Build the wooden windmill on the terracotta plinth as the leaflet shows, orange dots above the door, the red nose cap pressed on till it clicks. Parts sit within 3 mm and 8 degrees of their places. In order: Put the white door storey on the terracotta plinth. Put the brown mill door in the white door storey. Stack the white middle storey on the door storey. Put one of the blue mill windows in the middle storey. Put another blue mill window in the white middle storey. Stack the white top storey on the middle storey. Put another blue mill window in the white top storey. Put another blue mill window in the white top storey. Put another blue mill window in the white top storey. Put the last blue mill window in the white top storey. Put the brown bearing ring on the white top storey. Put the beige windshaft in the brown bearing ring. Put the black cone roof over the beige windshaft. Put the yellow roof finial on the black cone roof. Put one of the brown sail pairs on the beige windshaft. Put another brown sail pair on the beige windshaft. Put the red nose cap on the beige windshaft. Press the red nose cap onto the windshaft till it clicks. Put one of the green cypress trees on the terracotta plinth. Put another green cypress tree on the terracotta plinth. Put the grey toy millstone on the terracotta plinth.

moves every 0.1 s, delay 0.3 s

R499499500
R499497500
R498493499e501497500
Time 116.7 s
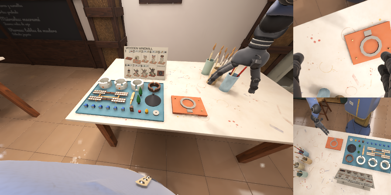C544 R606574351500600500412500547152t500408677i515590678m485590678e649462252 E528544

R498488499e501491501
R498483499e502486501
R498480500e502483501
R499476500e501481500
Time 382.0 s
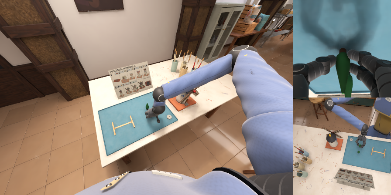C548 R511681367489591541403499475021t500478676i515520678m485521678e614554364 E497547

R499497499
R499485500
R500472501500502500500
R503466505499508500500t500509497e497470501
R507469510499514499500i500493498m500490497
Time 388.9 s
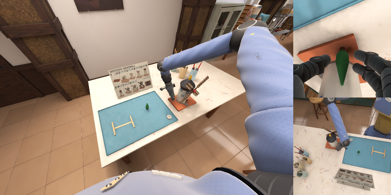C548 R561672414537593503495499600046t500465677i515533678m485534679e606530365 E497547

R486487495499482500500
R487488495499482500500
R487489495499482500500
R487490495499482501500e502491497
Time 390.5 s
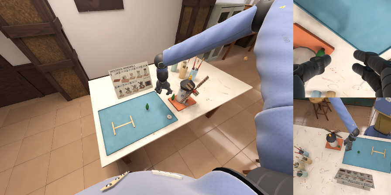C548 R536653407517594530410503543044t500466677i515532678m485533678e608510360 E497547

R482496491500482501500e511503496
R482496491500482502500e513502495
R483496491500481502500
R484497491500481502500
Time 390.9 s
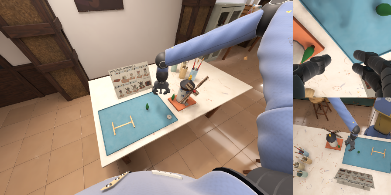C548 R529651403507595531401502517044t500466677i515532678m485533678e614514358 E497547

R485499491500482502500
R485500492500482503500
R486500492501482503500e514506494
R487500492501482502500
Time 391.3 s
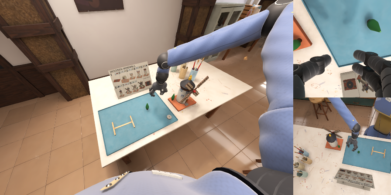C548 R522650400498595532400500492044t500466677i515532678m485533678e618514357 E497547

R487500493501482502500
R488502493501482502500
R489503493501482502500
R489503493501482502500
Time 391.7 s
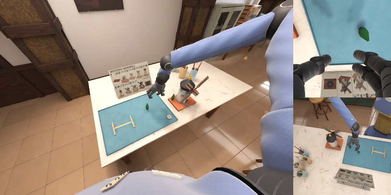C548 R515650397485594530407497462044t500466677i515532678m485533678e622516355 E497547

R489504493501482501500e507507498
R490504493502482501500e506506498
R489504494502482501500e508508498
R490506494501482501500e506510499
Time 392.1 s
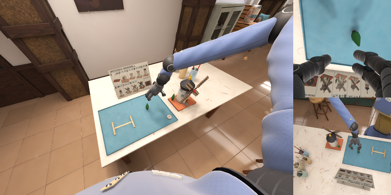C548 R510652394475593526421496438044t500466677i515532678m485533678e626520354 E497547

R490507494502482501500e504509500
R491508494502482502500e503509500
R491509494502482502500e505511500
R492512494502483502500e503513501
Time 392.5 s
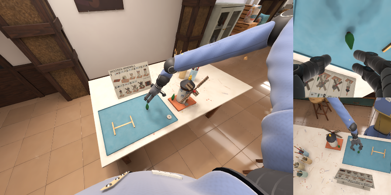C548 R506654391468592520441497419044t500466677i515532678m485533678e627522354 E497547

R493515495502486501500e500514503
R495515497501491501500e504522502
R497510498501495501500e506519500
Re504509499
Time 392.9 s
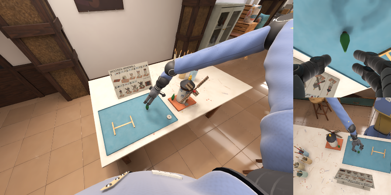C548 R502659389461591514465499406044t500466677i515532678m485533678e627525354 E497547

hold
hold
R499509499
R500521499
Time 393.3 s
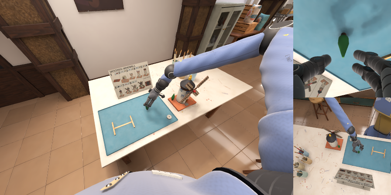C548 R500664388459590511474500403044t500466677i515532678m485533678e628531355 E497547

R500530499499501500500
R500533499
R500527498e501527502
R500518499e507528498
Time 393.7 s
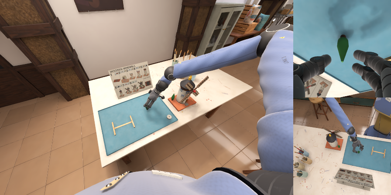C547 R501667388459591511474500403044t500466677i515532678m485533678e627534356 E497547

R500508499e507520497
Re504509498
hold
Rt500505500i500496500m500495500
